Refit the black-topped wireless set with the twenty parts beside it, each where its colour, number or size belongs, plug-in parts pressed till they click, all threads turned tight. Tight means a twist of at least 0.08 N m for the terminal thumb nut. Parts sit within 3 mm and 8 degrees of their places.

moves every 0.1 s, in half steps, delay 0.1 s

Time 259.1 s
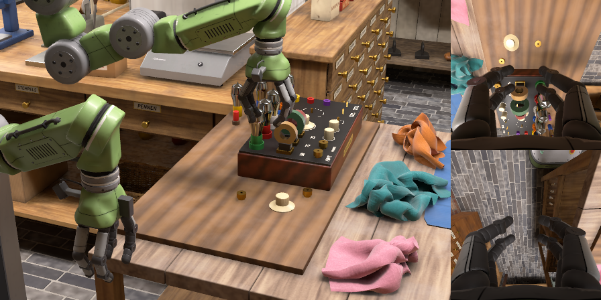C525 R453665503500600500538500592040t518472646i518528646m482528646r482472646e392626543 L526647620500600500407500537040t519528647i518472647m482473647r482528647e453604638

R498484502e502486500 L496484502
hold
L498500500
hold
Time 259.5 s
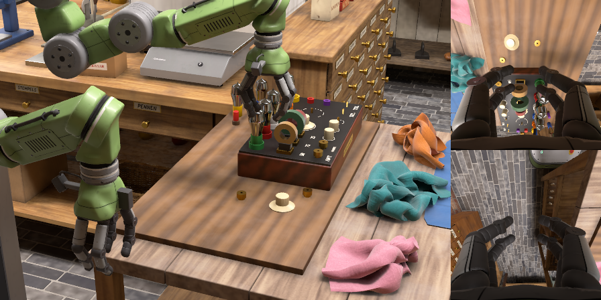C525 R453663504500600500538500592040t518472646i518528646m482528646r482472646e392624543 L525645620500600500407500537040t519528647i518472647m482473647r482528647e453602638

hold
hold
B500504500
B500512500
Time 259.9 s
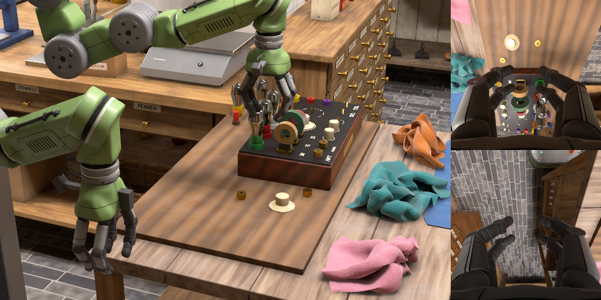C525 R453663504500600500538500592040t518472646i518528646m482528646r482472646e392624544 L526645620500600501407500537040t519528647i518472647m482473647r482528647e453602638

B500524500
B500535501
B499545501
B499553501
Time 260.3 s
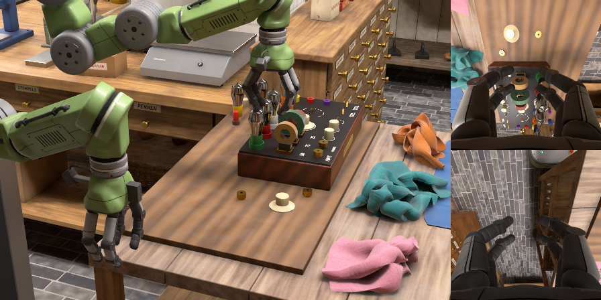C525 R457663513500600501538499593040t518472646i518528646m482528646r482472646e395624551 L529644629500600501407500537040t519528647i518472647m482473647r482528647e456602646

B499559501
B500562502
B500563501
B500561501
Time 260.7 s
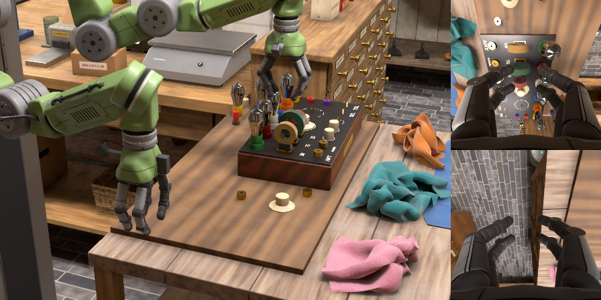C525 R468663540500600500538500593040t518472646i518528646m482528646r482472646e406624579 L540645657500600500407500537040t519528647i518472647m482473647r482528647e467602674

B499558501
B499552501
B500545501
B500535501
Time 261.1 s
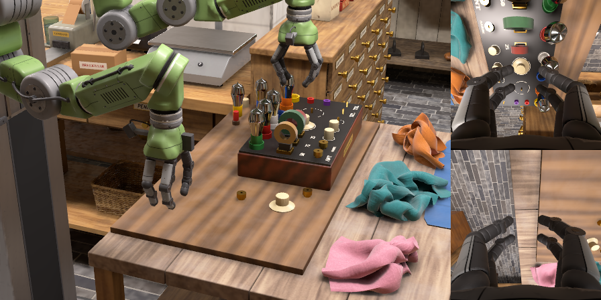C525 R476663559500600500537500593040t518472646i518528646m482528646r482472646e413624596 L547645676500600500407500536040t519528647i518472647m482473647r482528647e473602690

B500524501
B500512500
hold
hold
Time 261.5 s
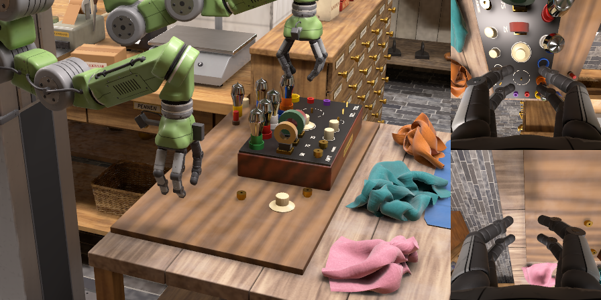C525 R479663567500600500537500593040t518472646i518528646m482528646r482472646e417624606 L551645684500600500407500536040t519528647i518472647m482473647r482528647e477602701

hold
hold
hold
hold
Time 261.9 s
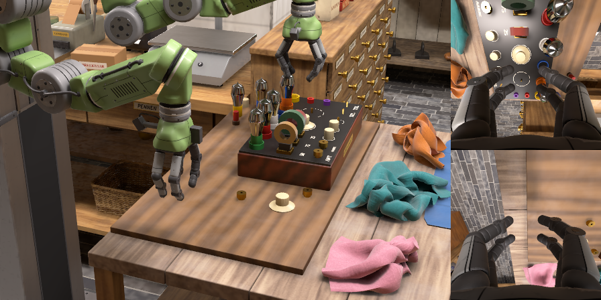C525 R479663566500600500537500593040t518472646i518528646m482528646r482472646e417624606 L550645683500600501407500536040t519528647i518472647m482473647r482528647e477602701

hold
hold
hold
hold
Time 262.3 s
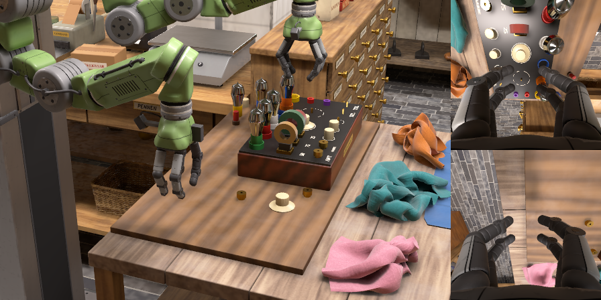C525 R479663567500600500537500593040t518472646i518528646m482528646r482472646e417624606 L550645684500600500407500536040t519528647i518472647m482473647r482528647e477602701

hold
hold
hold
hold
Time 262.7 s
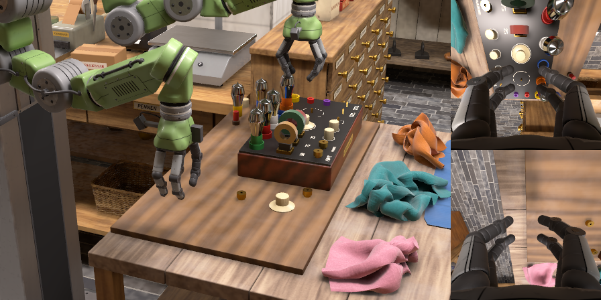C525 R479663567500600500537500593040t518472646i518528646m482528646r482472646e417624606 L550645684500600500407500536040t519528647i518472647m482473647r482528647e477602701

L489492487t500497500i500503500m500503500r500497500
L480486469t500496499i500507498m500506498r500494498e495502488
L465488444502500500500t500483495i500524492m500524492r500476492
L455494421t500498499i500504499m500504499r500496499
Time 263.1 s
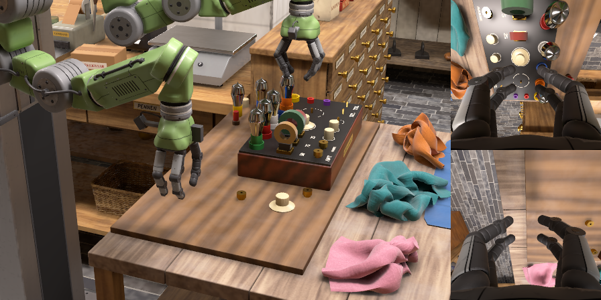C525 R479663567500600500537500593040t518472646i518528646m482528646r482472646e417625606 L547643678500600501407500536025t519522645i518481645m482481645r482520645e476602698

L444498403502500498500t500488497i500516495m500516495r500484495
L436504392502500498500t500507503i500489504m500489504r500511504
L433506386502500498500
L433508384502500500500
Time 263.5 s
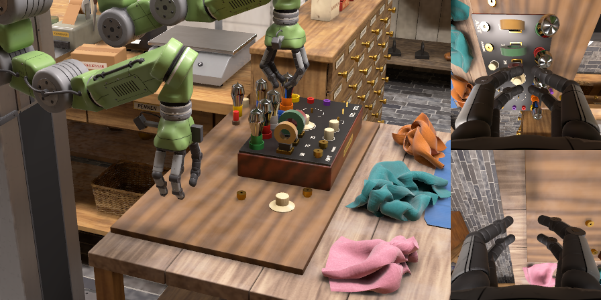C525 R479663567500600500537500593040t518472646i518528646m482528646r482472646e417624606 L535644656502600503407501536023t519521646i518482645m482482645r482518645e469603690

L435510386502502500500
L436512390502502500500
L444522401
L449536413500500500500m500499500
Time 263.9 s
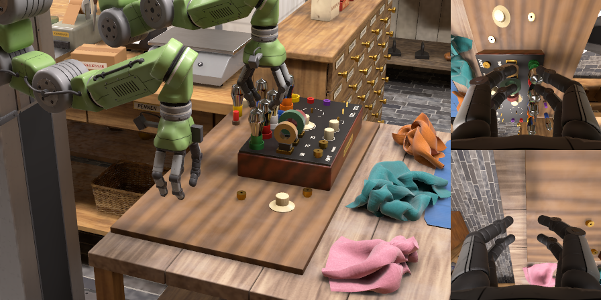C525 R479663567500600500537500593040t518472646i518528646m482528646r482472646e417624606 L522647633502600505407500537031t519524647i518477647m482477646r482523646e465602681

L456560427500500500500
L463582442500500498500
L474602458
L482612471500500500500
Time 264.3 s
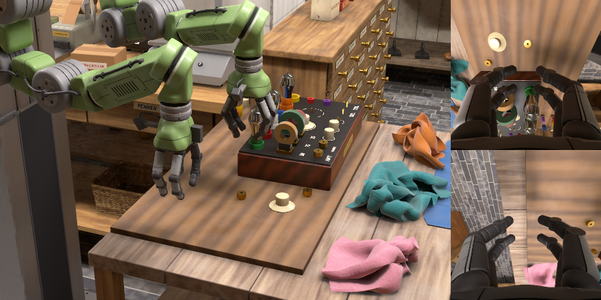C525 R479663567500600500537500593040t518472646i518528646m482528646r482472646e417624606 L515663619503600507407500537031t519524647i518477647m482476646r482523646e463609674

L489606485
L494592494
L498568500
L500546504
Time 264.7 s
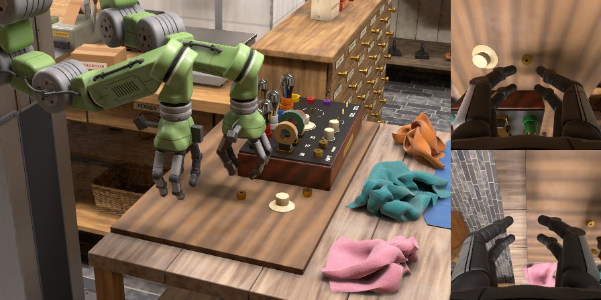C525 R479663567500600500537500593040t518472646i518528646m482528646r482472646e417624606 L513682617502600507407499537031t519524647i518477647m482476646r482523646e463618672

L500522504
hold
hold
hold
Le500542502
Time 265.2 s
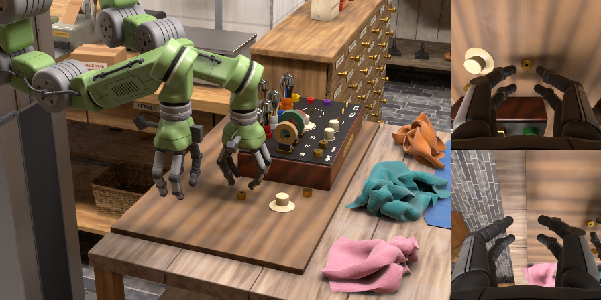C525 R479663567500600500537500593040t518472646i518528646m482528646r482472646e417624606 L513685617502600507407500537031t519524647i518477647m482476646r482523646e463619673

L500498504
hold
L500498504
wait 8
L498504504
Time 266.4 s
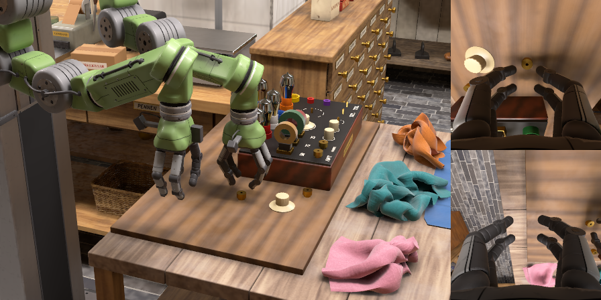C525 R479663567500600500537500593040t518472646i518528646m482528646r482472646e417624606 L514685617502600507407500537031t519524647i518477647m482476646r482523646e463619673

L498510504
L498518504
L498522502
L498524502
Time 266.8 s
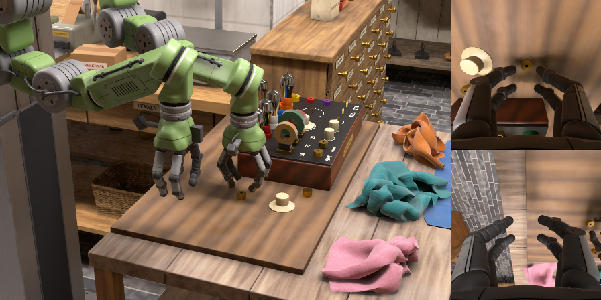C525 R479663567500600500537500593040t518472646i518528646m482528646r482472646e417624606 L513689617502600507407500537031t519524647i518477647m482476646r482523646e463621673

L498518502
L498514502
L498508502t500497500i500503500m500503500r500498500
Lt500494500i500505500m500505500r500495500
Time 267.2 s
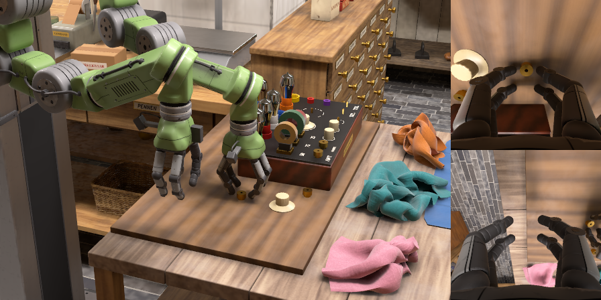C525 R479663567500600500537500593040t518472646i518528646m482528646r482472646e417624606 L513692617502600507407500537030t519523647i518477647m482476646r482523646e463622673

Li500505500
Lt500494500i500505500m500505500r500495500
Lt500494500i500505500m500505500r500495500
Lt500494500i500505500m500505500r500495500
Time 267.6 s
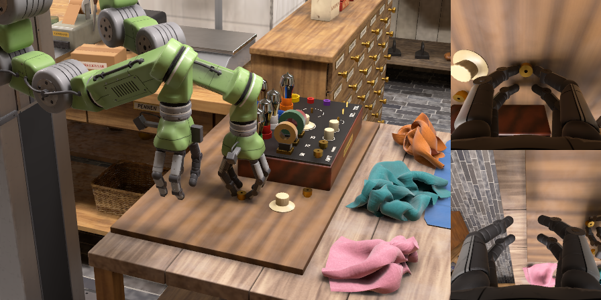C525 R479663567500600500537500593040t518472646i518528646m482528646r482472646e417624606 L513692617502600507407500537018t519516647i518482647m482482647r482517647e463622673

Lt500500499i500501500m500505500r500495500
Li500500499m500505500r500495500
Lm500505500r500495500
Lm500505500r500495500
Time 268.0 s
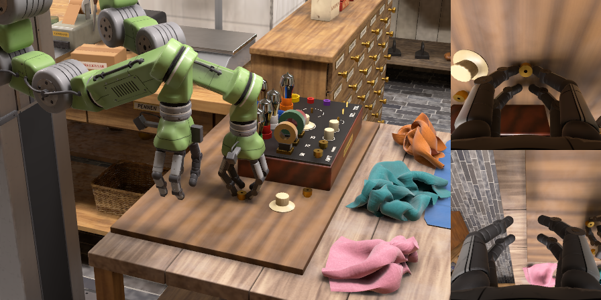C525 R479663567500600500537500593040t518472646i518528646m482528646r482472646e417624606 L513692617502600507407500537019t519517646i518482647m482488647r482512647e463622673

Lm500505500r500495500
Lm500505500r500495500
Lt500501500m500505500r500495500
Lt500497499i500505498m500504498r500496498
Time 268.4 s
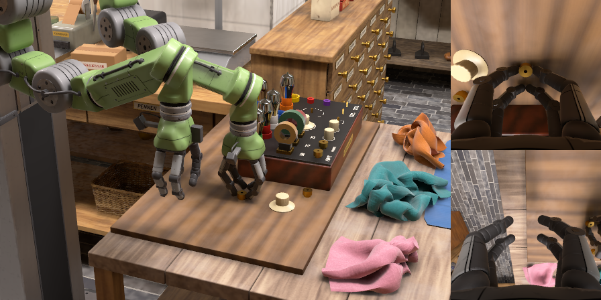C525 R479663567500600500537500593040t518472646i518528646m482528646r482472646e417624606 L513692617502600507407500537020t519517646i518481647m482493647r482507647e463622673

Lt500492498i500512497m500510495r500490495
Lt500489496i500516494m500514492r500486492
L500496502
L500480502t500490496
